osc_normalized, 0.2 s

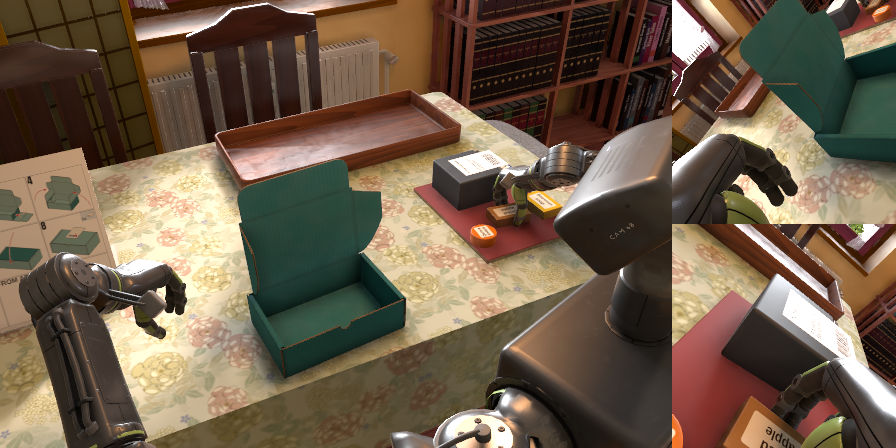R 482 -429 784, 14 -5 -99, 92 -35 15, 46, tips 14 6 124, 24 67 126, 6 66 125, -10 42 57, -22 41 51. L 524 340 928, 9 -15 -99, -54 83 -17, 28, tips 15 -26 124, 24 -69 125, 6 -68 125, -10 -40 66, -21 -39 59. Base. Camera -143 529 1544, 64 -50 -58, -63 -77 -5

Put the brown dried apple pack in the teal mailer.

[0.004, 0.013, 0.283, 0.000, 0.000, 0.000, 0.35, 0.000, 0.000, 0.000, 0.000, 0.000, 0.000, 0.000, 0.000, 0.000, -0.006, 0.005, -0.002, 0.000, 0.000, 0.000, 0.004, -0.004, -0.001, 0.000, 0.000, 0.000, 0.41, 0.000, 0.000, 0.000, 0.000, 0.000, 0.000, 0.000, 0.000, 0.000, 0.000, 0.000, 0.000, 0.000, 0.000, 0.000, 0.000, 0.000, 0.000]
